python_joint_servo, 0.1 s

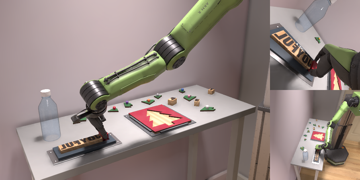R joints 13 36 58 -98 88, 317 -552 39, -33 13 -93, -38 -93 1, 18, tips 15 24 124, 15 68 125, 6 45 63, -10 43 56. Torso joints 887. Base. Camera 905 67 491, -74 -58 -33, -61 79 -3
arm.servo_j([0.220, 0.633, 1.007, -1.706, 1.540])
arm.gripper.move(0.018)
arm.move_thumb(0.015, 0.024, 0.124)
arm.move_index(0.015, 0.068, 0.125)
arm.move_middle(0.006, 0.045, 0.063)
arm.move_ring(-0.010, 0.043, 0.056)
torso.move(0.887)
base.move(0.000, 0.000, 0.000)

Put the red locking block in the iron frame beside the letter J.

arm.servo_j([0.228, 0.630, 0.990, -1.692, 1.537])
arm.gripper.move(0.003)
arm.move_thumb(0.017, 0.036, 0.121)
arm.move_index(0.017, 0.056, 0.122)
